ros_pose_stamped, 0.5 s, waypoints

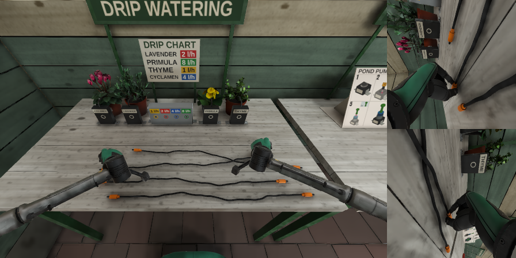R 488 -321 13, 8 -70 -71, 99 12 0, 3, tips 15 34 124, 15 61 126, 6 44 74, -10 40 66, -22 39 60. L 429 352 14, -6 70 -71, -100 -9 0, 2, tips 15 -34 125, 16 -59 127, 6 -44 74, -10 -40 66, -21 -39 60. Base. Head 0 40. Camera 108 0 539, 72 0 -69, -1 -100 0
right_pose: {position: {x: 0.4882, y: -0.3211, z: 0.0132}, orientation: {x: 0.615, y: 0.691, z: -0.253, w: 0.284}}
right_gripper: {position: 0.0030}
right_thumb: {thumb_x: 0.0151, thumb_y: 0.0343, thumb_z: 0.1243}
right_index: {index_x: 0.0154, index_y: 0.0610, index_z: 0.1260}
right_middle: {middle_x: 0.0064, middle_y: 0.0435, middle_z: 0.0742}
right_ring: {ring_x: -0.0100, ring_y: 0.0402, ring_z: 0.0662}
right_little: {little_x: -0.0216, little_y: 0.0388, little_z: 0.0598}
left_pose: {position: {x: 0.4293, y: 0.3524, z: 0.0138}, orientation: {x: -0.682, y: 0.624, z: 0.283, w: 0.258}}
left_gripper: {position: 0.0023}
left_thumb: {thumb_x: 0.0148, thumb_y: -0.0342, thumb_z: 0.1252}
left_index: {index_x: 0.0157, index_y: -0.0594, index_z: 0.1266}
left_middle: {middle_x: 0.0064, middle_y: -0.0435, middle_z: 0.0743}
left_ring: {ring_x: -0.0098, ring_y: -0.0400, ring_z: 0.0662}
left_little: {little_x: -0.0209, little_y: -0.0389, little_z: 0.0599}
base: {forward: 0.0000, left: 0.0000, turn_left: 0.000}
head: {pan: -0.005, tilt: 0.706}

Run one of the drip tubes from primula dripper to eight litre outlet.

right_pose: {position: {x: 0.4874, y: -0.3220, z: 0.0140}, orientation: {x: 0.615, y: 0.691, z: -0.254, w: 0.283}}
right_gripper: {position: 0.0000}
right_thumb: {thumb_x: 0.0168, thumb_y: 0.0453, thumb_z: 0.1205}
right_index: {index_x: 0.0175, index_y: 0.0487, index_z: 0.1214}
right_middle: {middle_x: 0.0063, middle_y: 0.0435, middle_z: 0.0712}
right_ring: {ring_x: -0.0100, ring_y: 0.0402, ring_z: 0.0632}
right_little: {little_x: -0.0205, little_y: 0.0390, little_z: 0.0564}
left_pose: {position: {x: 0.4293, y: 0.3527, z: 0.0140}, orientation: {x: -0.682, y: 0.624, z: 0.283, w: 0.258}}
left_gripper: {position: 0.0000}
left_thumb: {thumb_x: 0.0161, thumb_y: -0.0464, thumb_z: 0.1203}
left_index: {index_x: 0.0177, index_y: -0.0474, index_z: 0.1216}
left_middle: {middle_x: 0.0065, middle_y: -0.0437, middle_z: 0.0687}
left_ring: {ring_x: -0.0098, ring_y: -0.0399, ring_z: 0.0606}
left_little: {little_x: -0.0201, little_y: -0.0390, little_z: 0.0553}
base: {forward: 0.0000, left: -0.0001, turn_left: 0.000}
